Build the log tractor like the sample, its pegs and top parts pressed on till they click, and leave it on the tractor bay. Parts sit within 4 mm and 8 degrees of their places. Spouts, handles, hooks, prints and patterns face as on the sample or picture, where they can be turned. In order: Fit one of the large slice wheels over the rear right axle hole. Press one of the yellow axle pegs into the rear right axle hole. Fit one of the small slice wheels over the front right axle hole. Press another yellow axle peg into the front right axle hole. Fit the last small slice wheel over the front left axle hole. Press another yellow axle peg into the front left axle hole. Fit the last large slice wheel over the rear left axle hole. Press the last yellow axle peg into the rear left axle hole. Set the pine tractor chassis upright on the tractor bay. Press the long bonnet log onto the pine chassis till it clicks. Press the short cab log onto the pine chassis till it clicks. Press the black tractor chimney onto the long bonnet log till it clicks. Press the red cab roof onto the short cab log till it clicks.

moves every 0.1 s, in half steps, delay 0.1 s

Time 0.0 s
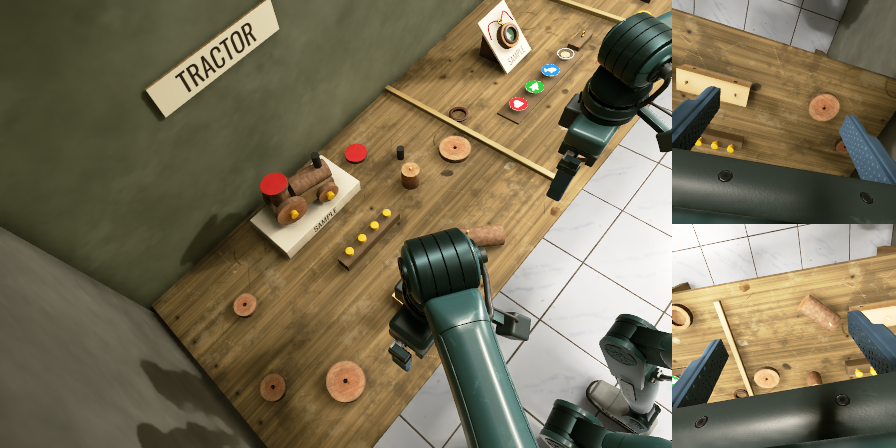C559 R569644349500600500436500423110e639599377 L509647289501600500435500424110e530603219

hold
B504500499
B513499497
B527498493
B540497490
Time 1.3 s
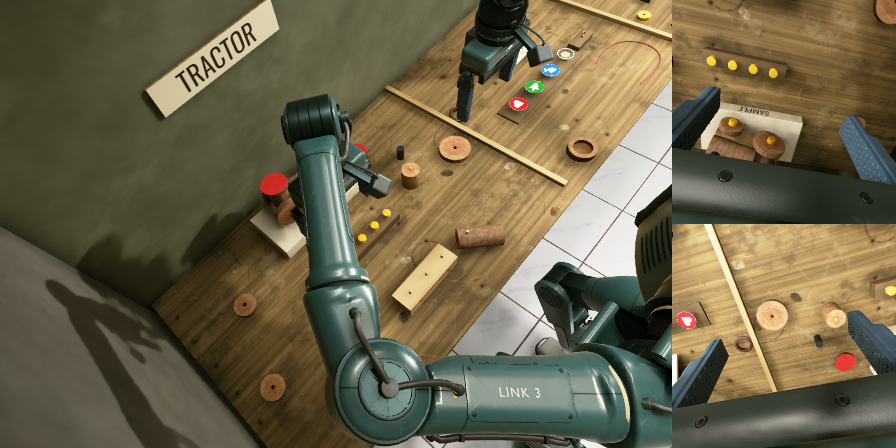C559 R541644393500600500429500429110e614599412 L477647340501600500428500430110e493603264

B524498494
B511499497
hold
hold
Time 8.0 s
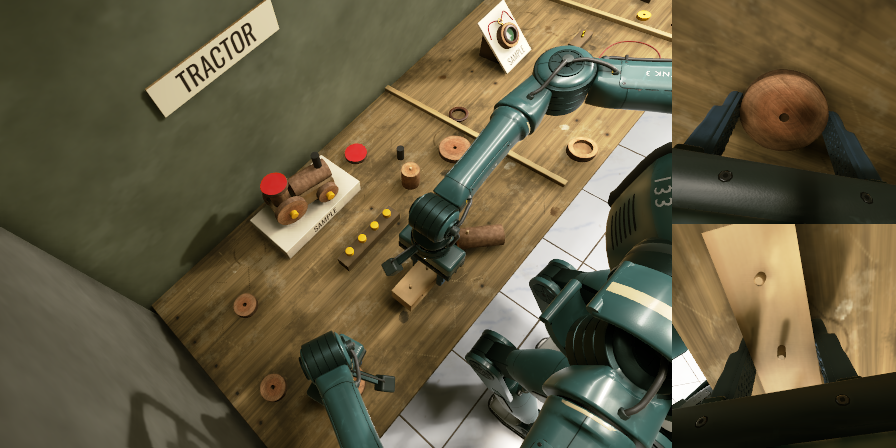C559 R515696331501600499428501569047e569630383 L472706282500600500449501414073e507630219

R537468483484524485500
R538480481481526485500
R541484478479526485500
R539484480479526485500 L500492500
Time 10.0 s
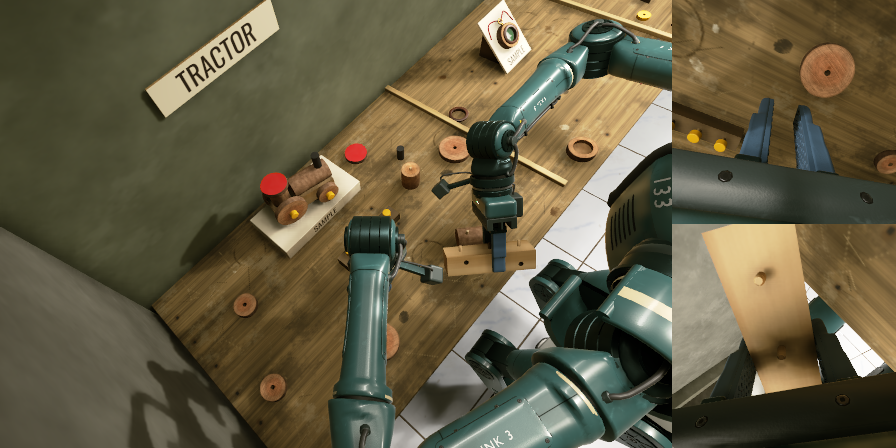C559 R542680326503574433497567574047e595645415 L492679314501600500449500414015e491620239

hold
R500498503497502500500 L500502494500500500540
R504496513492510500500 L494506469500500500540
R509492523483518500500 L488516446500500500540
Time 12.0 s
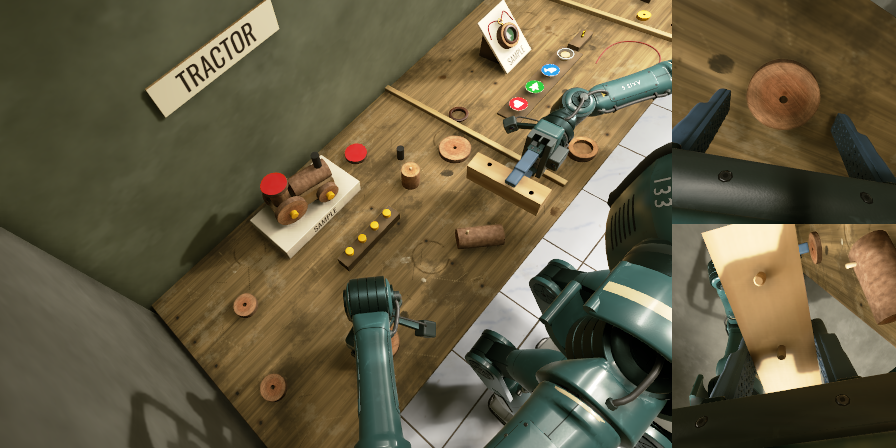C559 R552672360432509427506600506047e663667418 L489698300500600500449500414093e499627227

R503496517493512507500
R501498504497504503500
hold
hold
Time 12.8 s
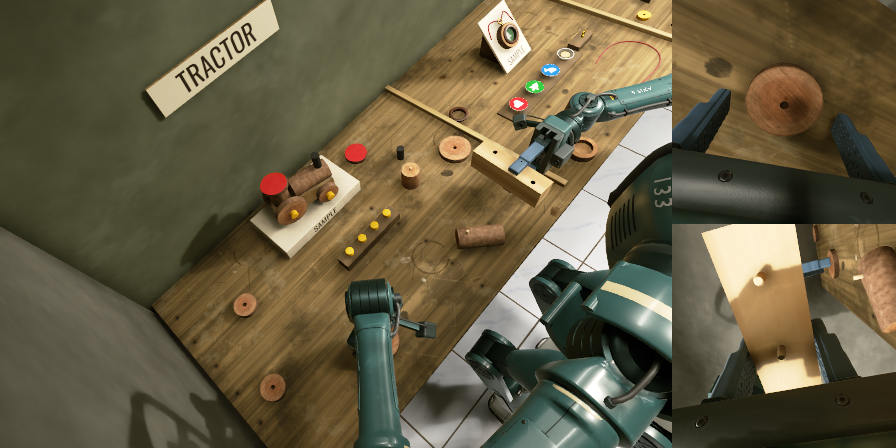C559 R553671364426500433500600500047e669670413 L489702300500600500449500414093e498627228

R500500500 L500518500
hold
hold
hold
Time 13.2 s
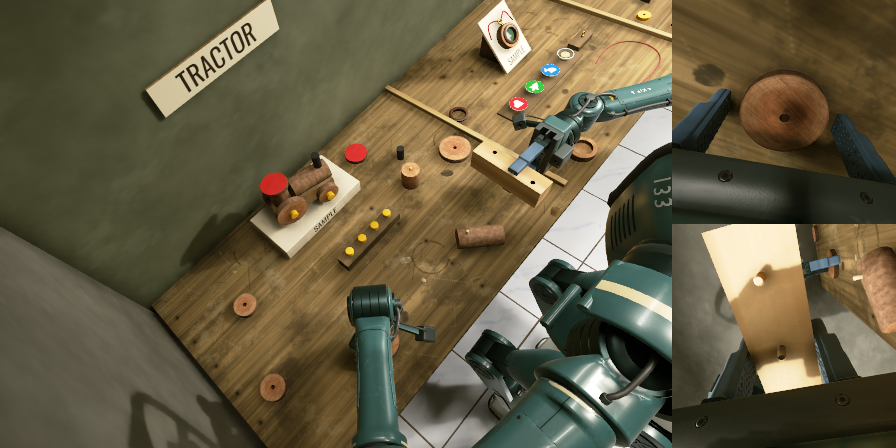C559 R553671364426500433500600500047e669670413 L489706300500600500449500414093e497627230

L500498500500502500460
L500500500500502500460
L500500500501500501460
L500500500500500500460
L500500500500500500460
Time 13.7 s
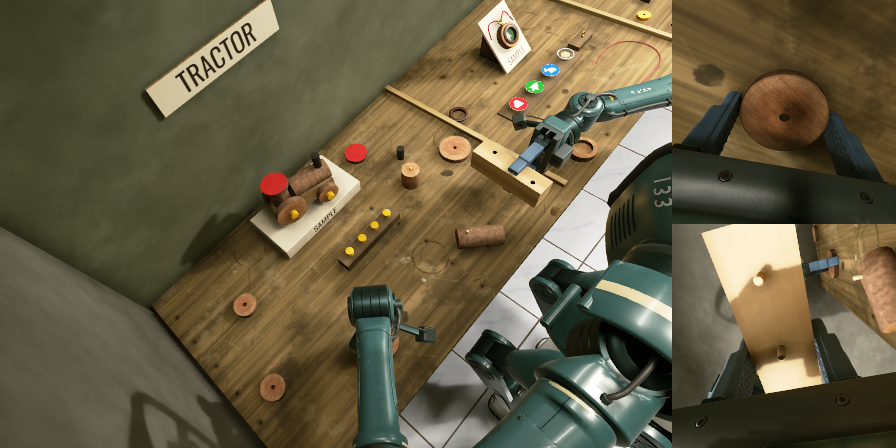C559 R553671364426500433500600500047e669670413 L489706300500600500449500414073e497627229

L500500500500500500490
L500492500500500500490
L500480500500500500490
L506460511
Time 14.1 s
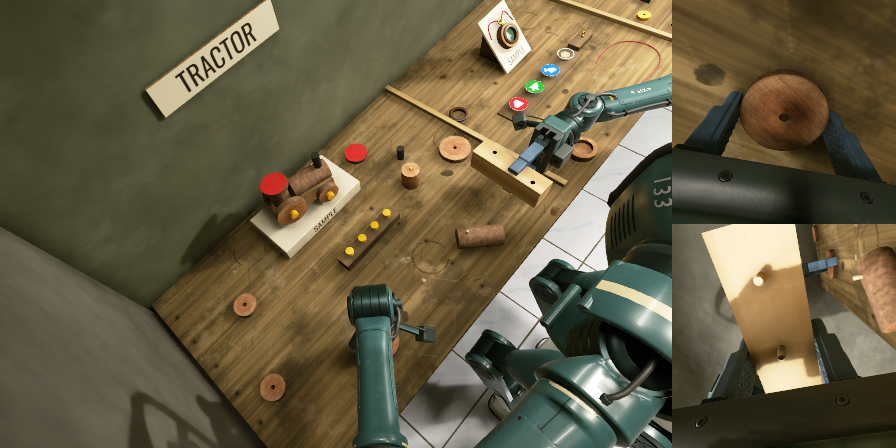C559 R553671364426500433500600500047e669670413 L489705300500600500449500414073e497627229

L516438527
L527430549
L538436570e461468563
L543440582e454458581
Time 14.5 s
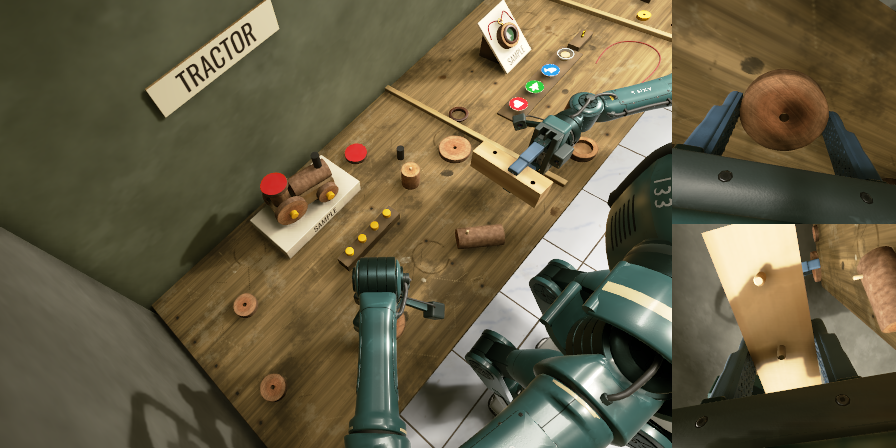C559 R553671364426500433500600500047e669670413 L494692308500600500449500414073e495625232

L545442583e459458588
L548442583501500499500e467456591
L548442583e476454594
L545442583e484454596
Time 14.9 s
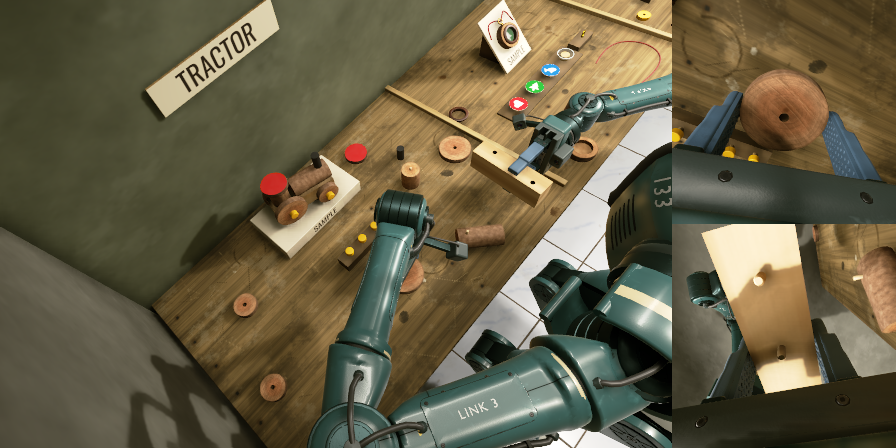C559 R553671364426500433500600500047e669670413 L503679326500600500448500414073e486616252

L545444583e493456599
L546444582e501456596
L546442582501500499500e508460592
L548444583e517460592
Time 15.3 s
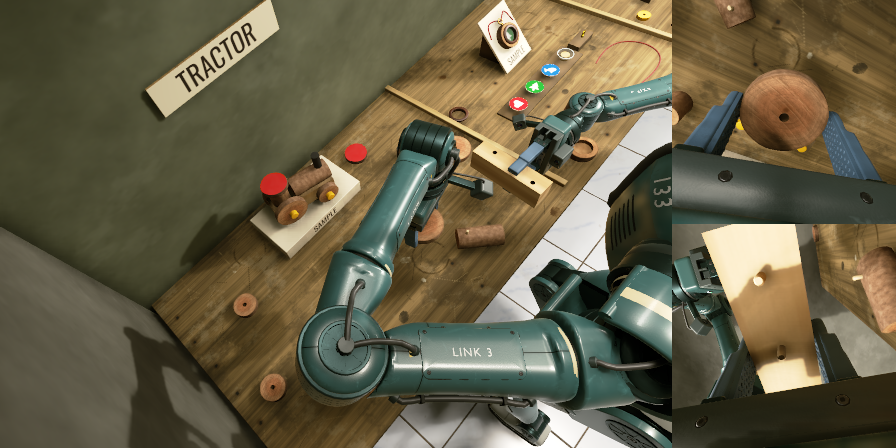C559 R553671364426500433500600500047e669670413 L513666344500600499449499414073e484606273

L550448580e522462589
L562458574e529468590
L577474570e534474592
L578488560e536480583
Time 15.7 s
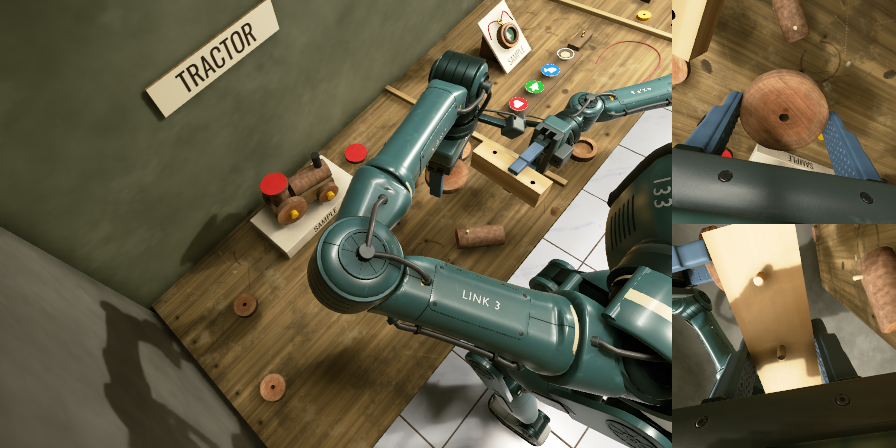C559 R553671364426500433500600500047e669670413 L526656361500600499449499414073e489598294

L571498547e533486566
L550500529
L521500513
L503500503
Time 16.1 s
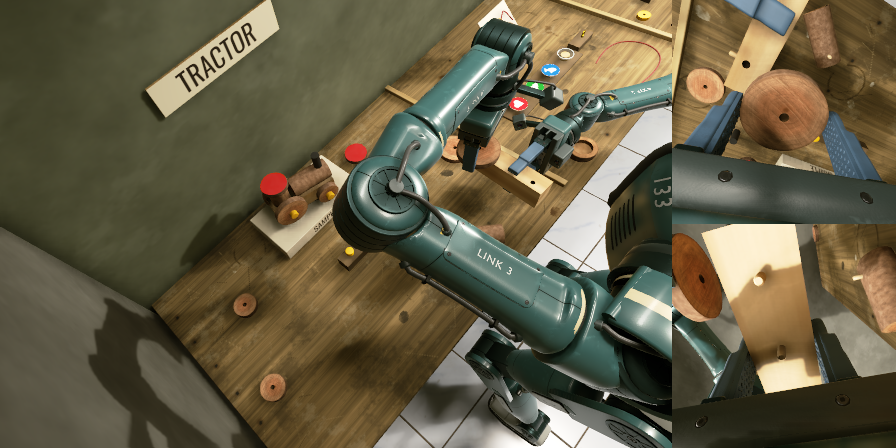C559 R553671364426500433500600500047e669670413 L539655370500600500449499414073e496594309

L499500499
hold
L510500507
L530502521499500499500
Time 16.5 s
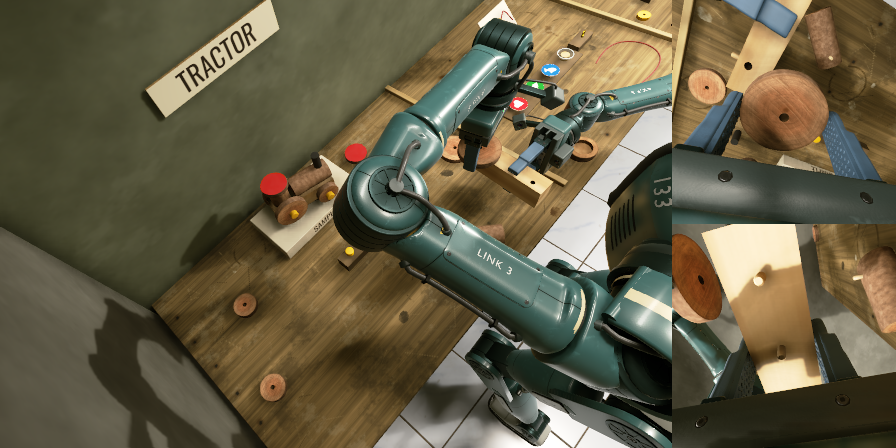C559 R553671364426500433500600500047e669670413 L539655370500600500449500414073e496594309

L541506526
L537510522
L527516515501500499500
L518520510
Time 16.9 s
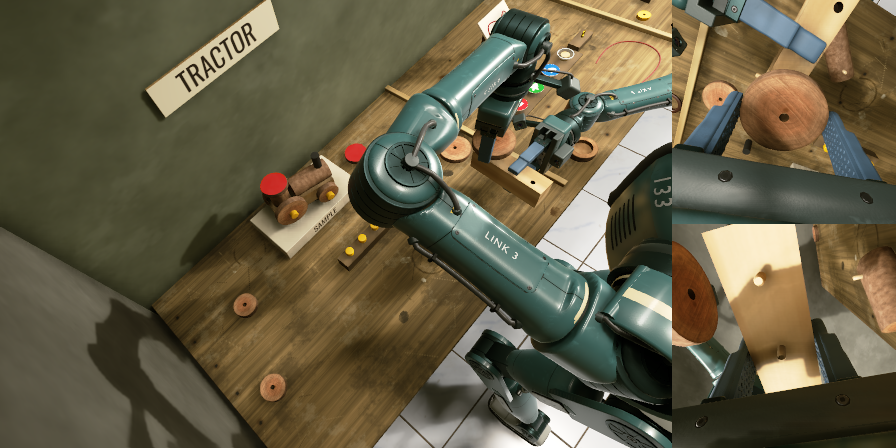C559 R553671364426500433500600500047e669670413 L547657375501600499449500414073e500595316

L509522506
L503524503
L501524501
L500524500
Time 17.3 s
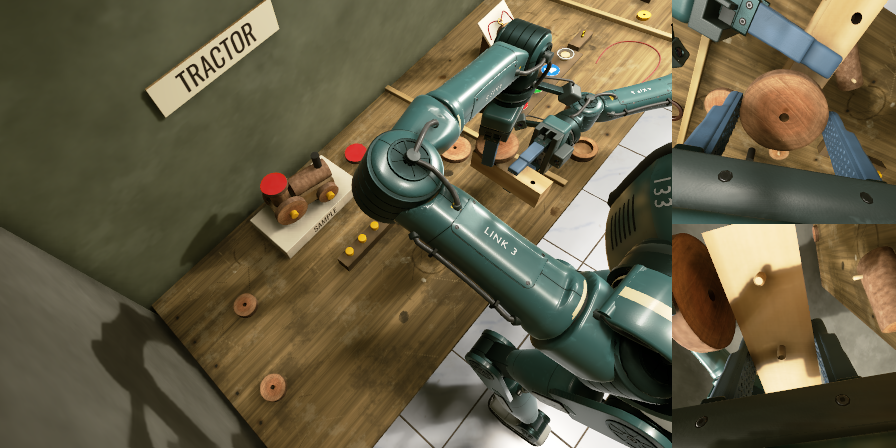C559 R553671364426500433500600500047e669670413 L548662377501600499449500414073e501597319

L501518499
L501508499
hold
L500500500
hold
L500500500500500500515
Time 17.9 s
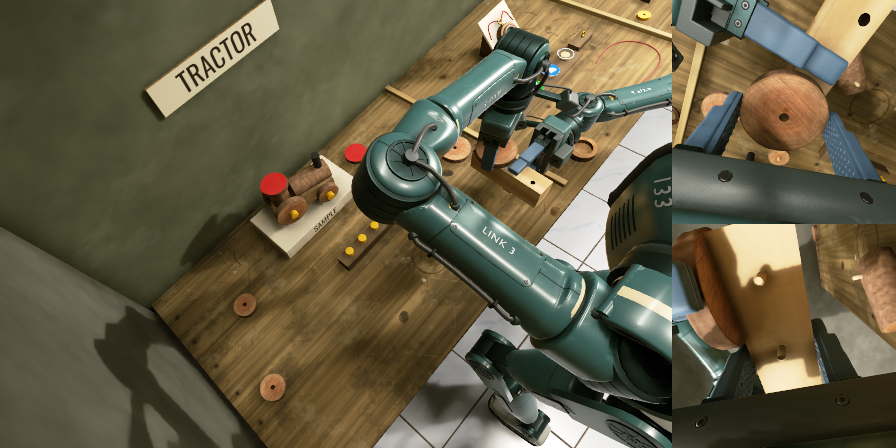C559 R553671364426500433500600500047e669670413 L548665376501600499449500414073e501599320

L500498500
hold
L500498500
L500488500
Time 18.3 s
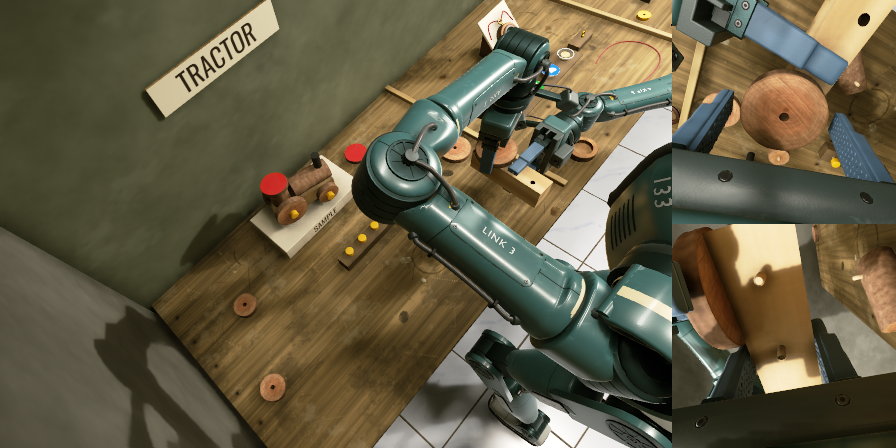C559 R553671364426500433500600500047e669670413 L548665377501600499449500414088e501599320

L500472500
L486462500500496500500e500478486
L463458500500490500500
L438472501500486500500
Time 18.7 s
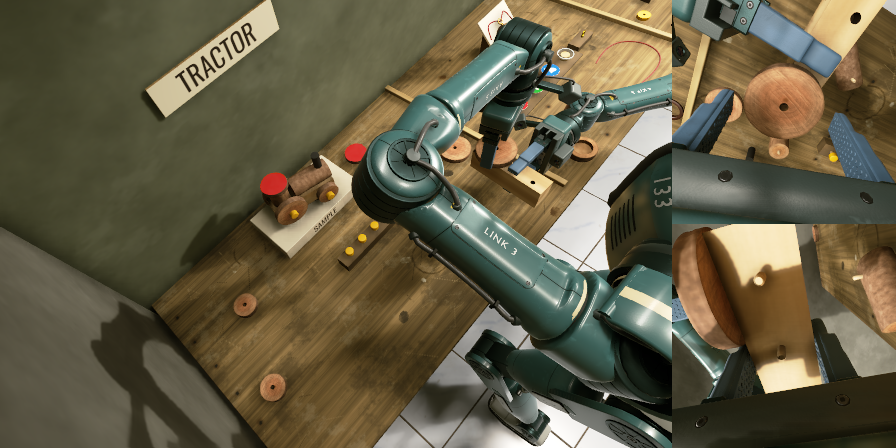C559 R553671364426500433500600500047e669670413 L547660377501600499450500414088e501596319

L418496501500482500500
L409520498500476500500
L415540492501476501500
L421556487500476503500
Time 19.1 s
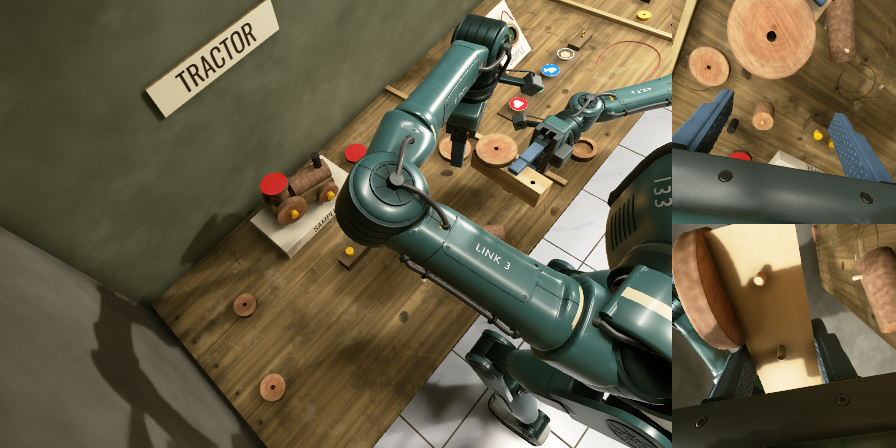C559 R553671364426500433500600500047e669670413 L531658376501600500462500407088e495597311

L428564482499476501500
L432568481500476500500e477528469
L433568479501478501500
L433568479500478503500
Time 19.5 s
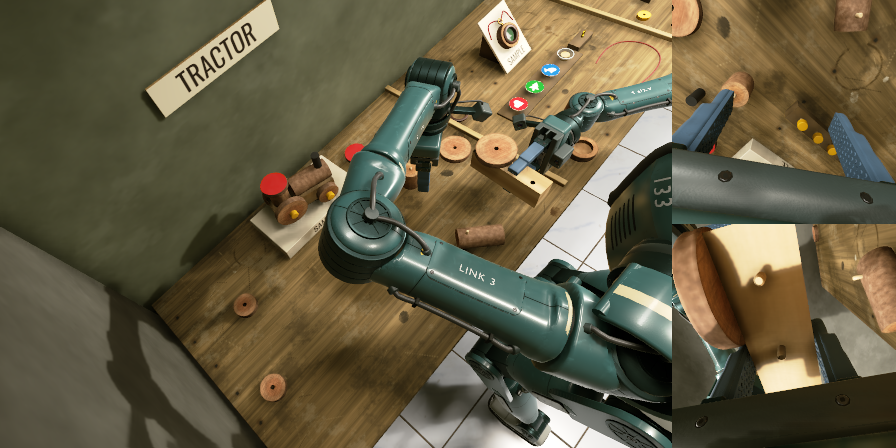C559 R553671364426500433500600500047e669670413 L515672373501600500480500402088e489604304

L435568481499476501500
L440562484500478500500
L450552485500484500500
L466534489501490501500
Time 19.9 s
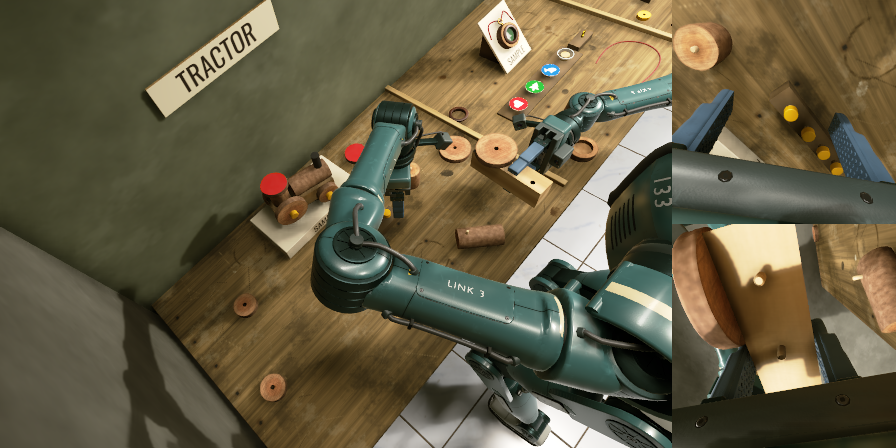C559 R553671364426500433500600500047e669670413 L501686369500600500496500400088e486611298

L487514496
L499502499500498500500
hold
hold
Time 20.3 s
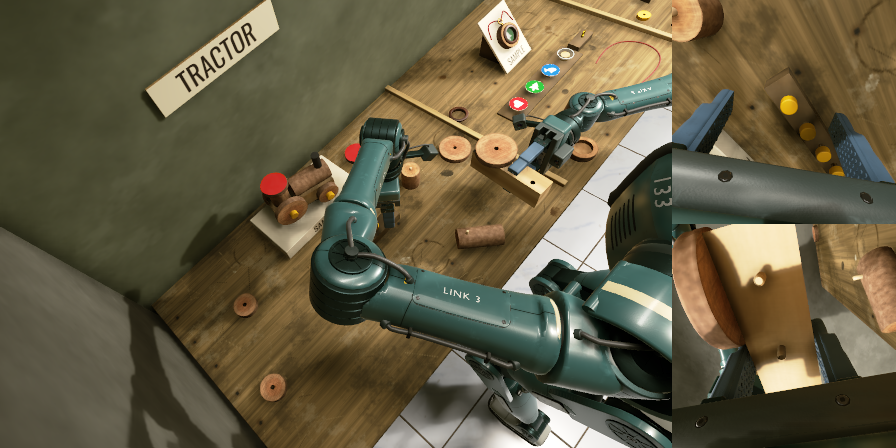C559 R553671364426500433500600500047e669670413 L497691367500600500501500400088e485614297

L496512496500500500460
L493526490500500500460
L494532492500500500460
L500528497500500500460
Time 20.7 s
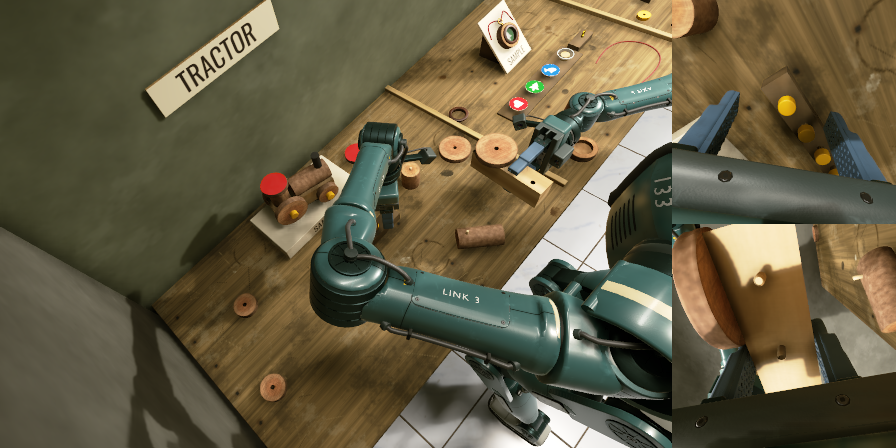C559 R553671364426500433500600500047e669670413 L496693366500600500502500400074e484615296

L500516500500500500465
L500506500
hold
hold
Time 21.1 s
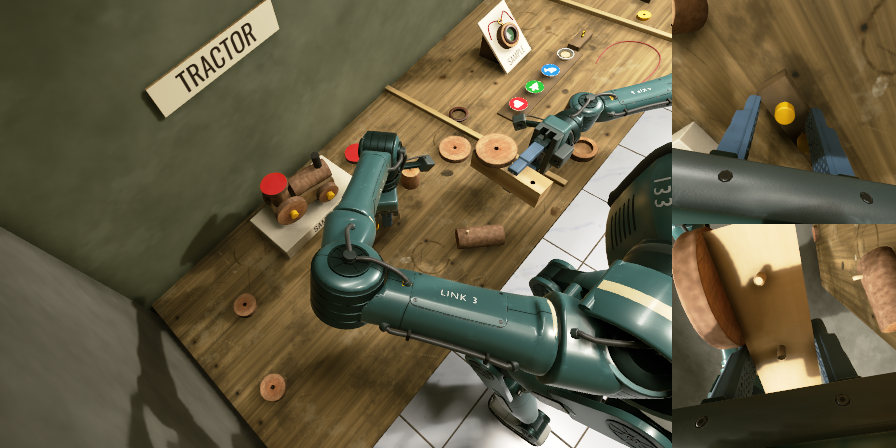C559 R553671364426500433500600500047e669670413 L496697366500600500502500400038e484617296

L500500500500500500470
hold
hold
hold
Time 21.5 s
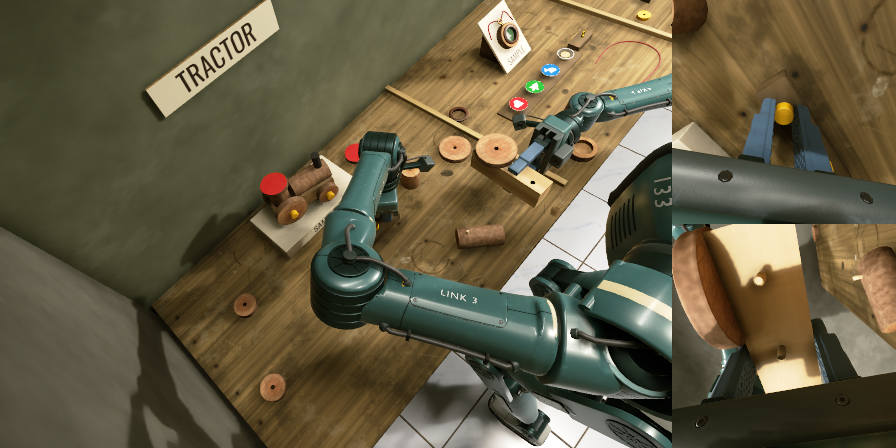C559 R553671364426500433500600500047e669670413 L496697366500600500502500400017e484617296

L500496500
L500486500
L500476500
L500466500e503476497
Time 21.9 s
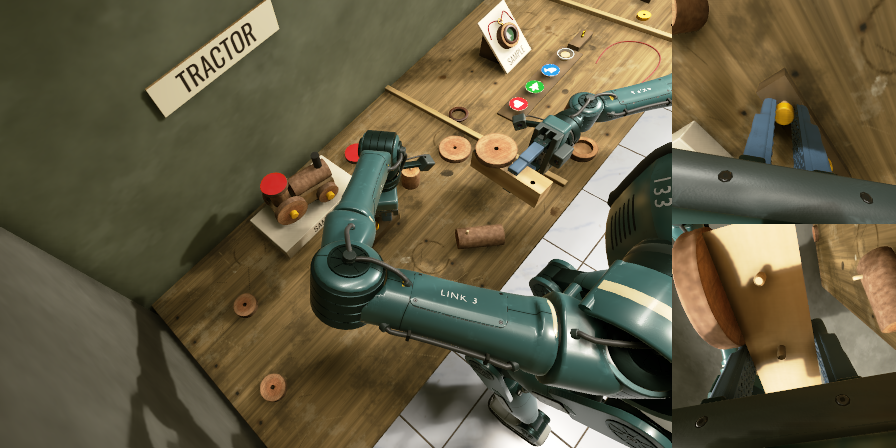C559 R553671364426500433500600500047e669670413 L496696366500600500502500400016e484617296

L503454500
L514440503500504500500
L528426505500510500500
L545422511500516500500
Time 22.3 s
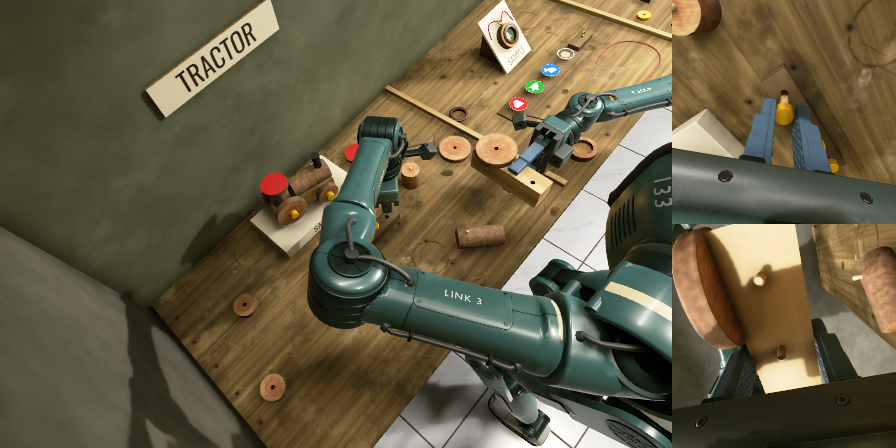C559 R553671364426500433500600500047e669670413 L497686366500600500500500400016e485611295

L560422514500522500500
L565424513500524500500
L567424512500524500500
L568424513499524499500e523458522
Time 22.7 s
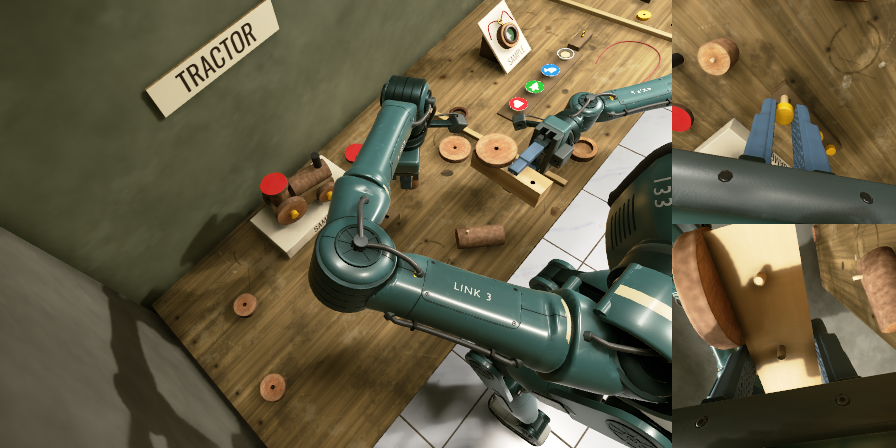C559 R553671364426500433500600500047e669670413 L509669369500600500486500401016e487603297

L568426513500522497500e527458527
L574434516500524497500
L584448517500524500500
L591470519500524500500
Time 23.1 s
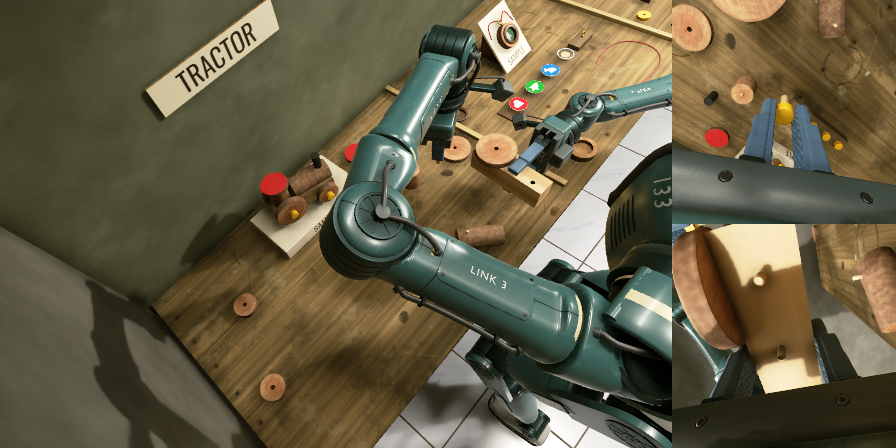C559 R553671364426500433500600500047e669670413 L524653372501600500468501405016e493595303

L596490519500524497500
L585502516500520497500
L565504513501514499500
L537502508501508499500
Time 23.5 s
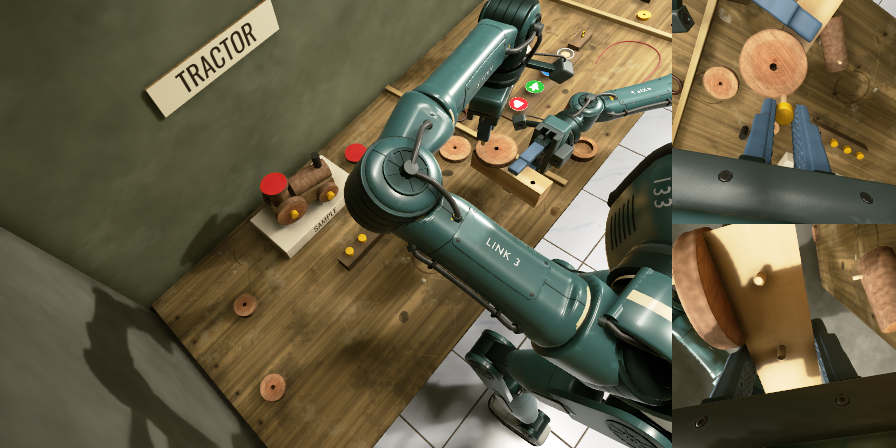C559 R553671364426500433500600500047e669670413 L543650376501600500452500412016e500592314

hold
hold
hold
L501516499e501498501
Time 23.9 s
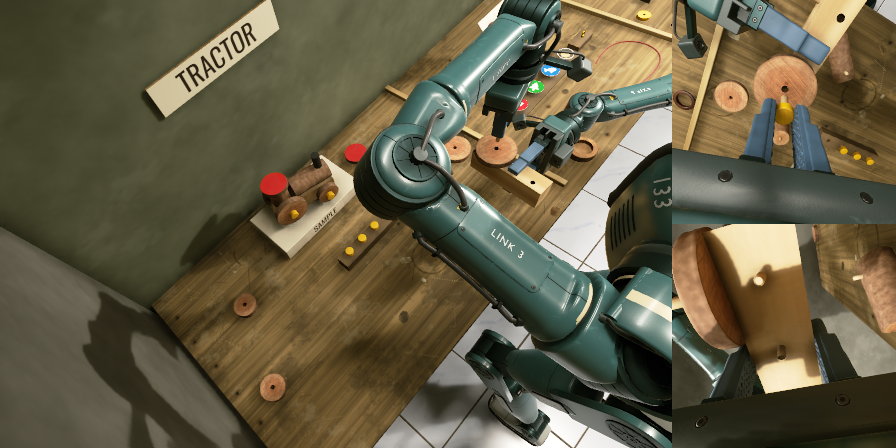C559 R553671364426500433500600500047e669670413 L548650377502600500449501414016e502592317

L503530497
L501528499
L497520500
L500516500
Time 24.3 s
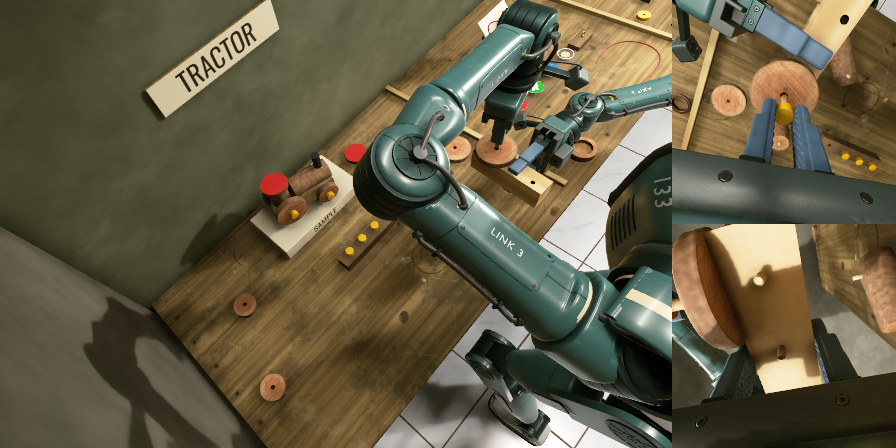C559 R553671364426500433500600500047e669670413 L548654376502600500449501414016e502593317

L503514500
L500514500
L497516500
R500498500501500501500 L499526501
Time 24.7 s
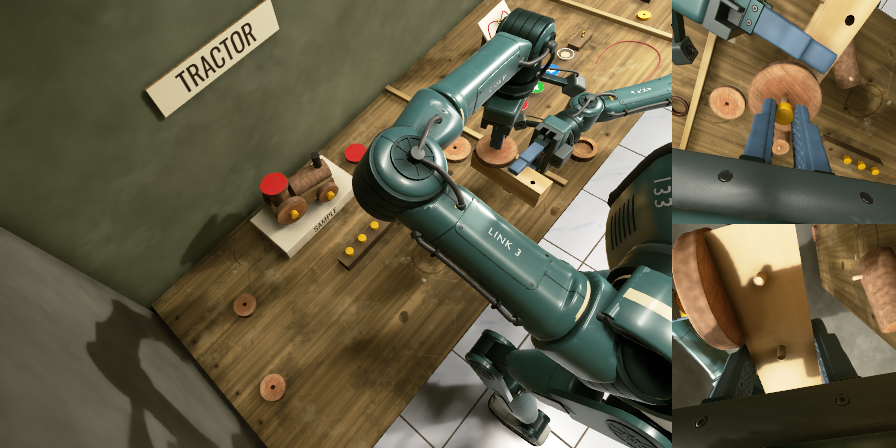C559 R553671364426500433500600500047e669670413 L548658377502600500449501414016e501594318

L501534499
L501524499
R499492499
hold
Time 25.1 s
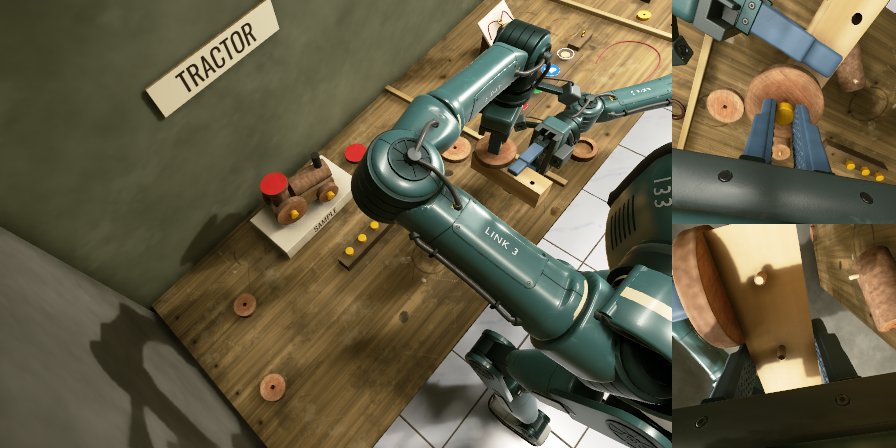C559 R554672364426501433502600499047e669670413 L548662377502600501449502414016e501596319

L501508499
hold
L501514499
L501518499
L501518499
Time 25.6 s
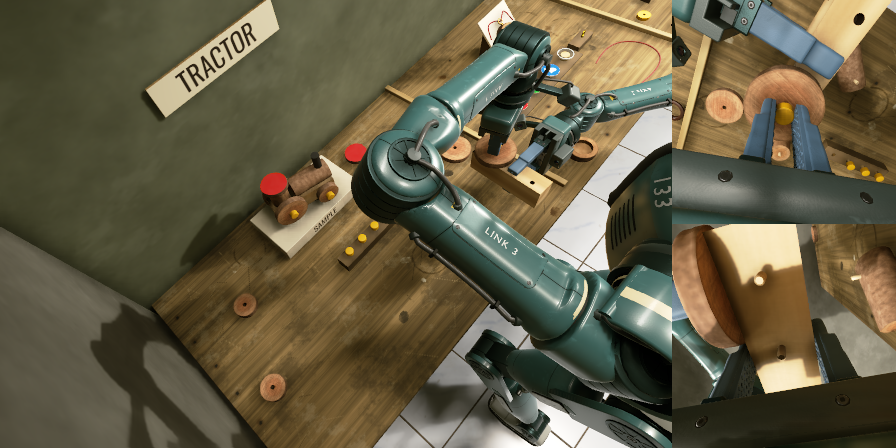C559 R553671364426500433501600499047e669670413 L548663377502600501449501414016e501597319

hold
L501504499
L501496499
L501496499
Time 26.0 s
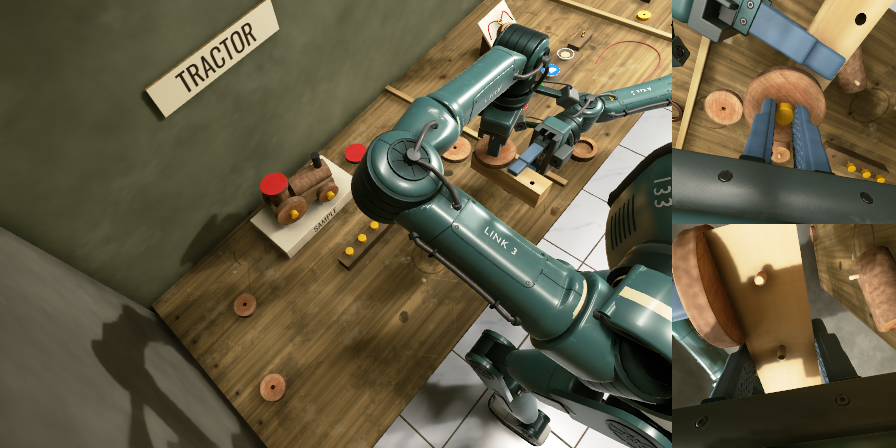C559 R553671364426501433502600499047e669670413 L548663377502600500449501414016e501597319

hold
hold
L501504499500500500540
L501504499500500500540
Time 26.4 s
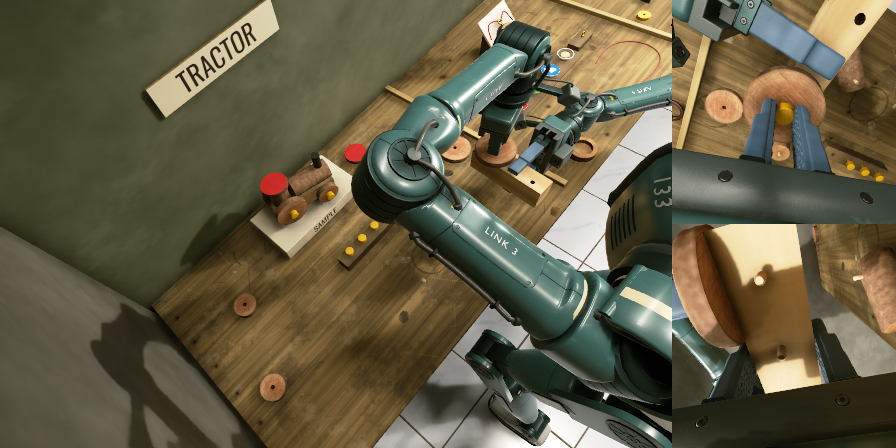C559 R553671364426500433500600500047e669670413 L548662377502600500449501414016e501597319

L501502499500500500540
L500500497499500501539
L499490496
L496478496
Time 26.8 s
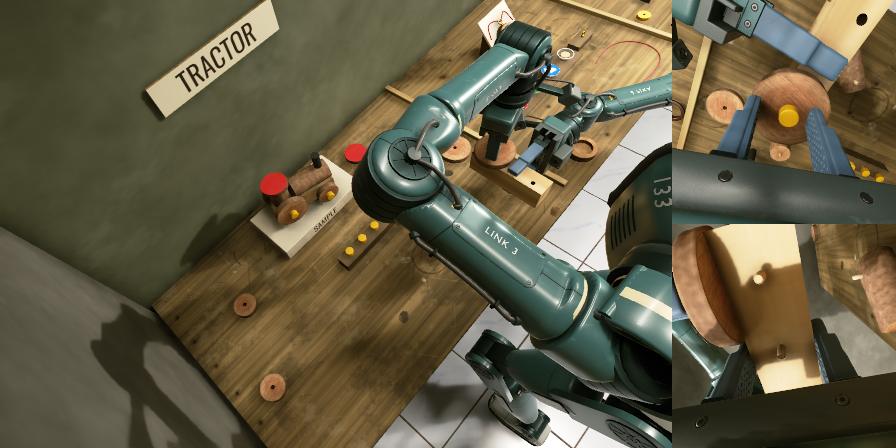C559 R553671364426501433500600500047e668670414 L549662377501600500449501414047e501596319

L477468483501494499500
L454466467500488500500e475482448
L432482453500484500500e464490428
L420502441500480500500e457504418
